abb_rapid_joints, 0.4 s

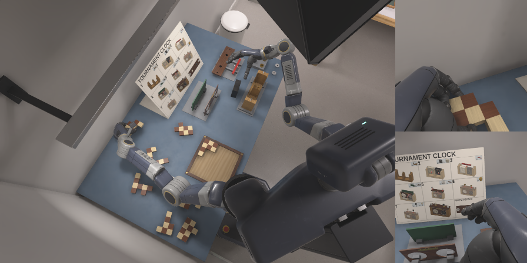R joints 6 50 2 66 45 -89 -1, 623 -100 254, -19 61 -77, 95 30 0, 96, tips 15 -12 123, 21 106 124, 4 106 125, -13 107 122, -28 104 102. L joints 51 48 -37 36 62 -39 0, 641 488 41, 34 -44 -83, -80 -61 0, 28, tips 15 -16 124, 15 -75 125, 6 -43 66, -10 -41 58, -21 -41 53. Torso joints 640. Base. Camera 95 371 1208, 30 -16 -94, -41 -91 2
T_ROB_R: MoveAbsJ [6.2,50.4,2.4,66.0,44.6,-89.3,-1.0], vmax, fine, tool0;
T_ROB_R: g_MoveTo 96.0;
T_ROB_R: Set_thumb [14.9,-12.1,123.1];
T_ROB_R: Set_index [21.1,105.7,124.2];
T_ROB_R: Set_middle [4.0,106.3,125.3];
T_ROB_R: Set_ring [-12.5,106.7,121.6];
T_ROB_R: Set_little [-28.1,104.4,102.2];
T_ROB_L: MoveAbsJ [50.6,48.1,-37.3,35.7,62.4,-39.0,-0.2], vmax, fine, tool0;
T_ROB_L: g_MoveTo 27.7;
T_ROB_L: Set_thumb [15.2,-16.3,124.4];
T_ROB_L: Set_index [15.4,-74.6,125.4];
T_ROB_L: Set_middle [6.5,-43.4,65.8];
T_ROB_L: Set_ring [-9.7,-40.8,58.1];
T_ROB_L: Set_little [-21.5,-40.6,52.9];
Set_torso [639.7];
Set_base [0.0,0.0,0.0];

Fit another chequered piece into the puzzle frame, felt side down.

T_ROB_R: Set_thumb [14.9,-12.0,123.1];
T_ROB_L: MoveAbsJ [51.0,48.2,-37.4,36.8,61.6,-39.8,1.0], vmax, fine, tool0;
T_ROB_L: g_MoveTo 12.5;
T_ROB_L: Set_thumb [17.0,-37.5,120.3];
T_ROB_L: Set_index [17.9,-53.7,120.4];
T_ROB_L: Set_middle [6.5,-43.9,63.4];
T_ROB_L: Set_ring [-9.7,-42.0,55.7];
T_ROB_L: Set_little [-21.4,-41.3,51.3];
Set_base [0.1,0.0,0.0];
